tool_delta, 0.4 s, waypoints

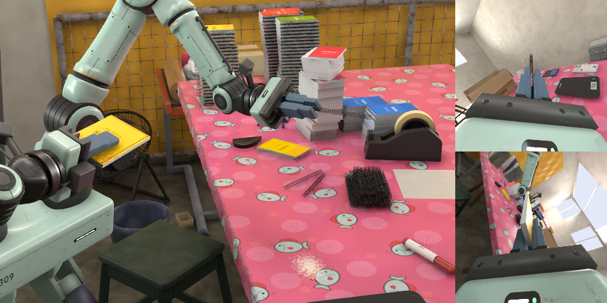R -196 381 962, 51 4 86, 31 -94 -15, 9. L 153 412 1210, 68 -10 -72, -54 60 -59, 8. Camera 712, -1 38 92, 100 2 0

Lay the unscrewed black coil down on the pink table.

R500500500500500500491 L415496485517457465498
